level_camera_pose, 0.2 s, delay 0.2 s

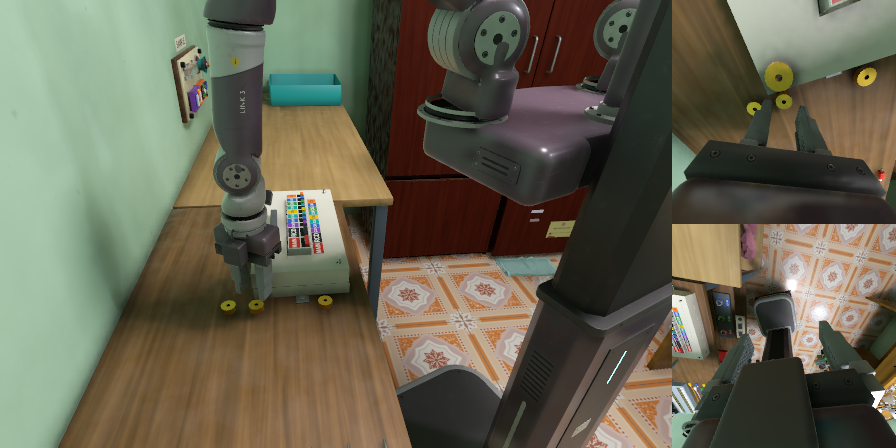R 337 132 1030, 0 100 0, 89 0 46, 94. L -133 446 523, 1 100 0, 93 -1 -38, 35. Base. Camera 502, 1 52 86, 100 -2 0
R584533507500600500589500546094 L467612381501600500593499462035 B500500500

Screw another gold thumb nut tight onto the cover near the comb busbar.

L467615381501600500592499462035
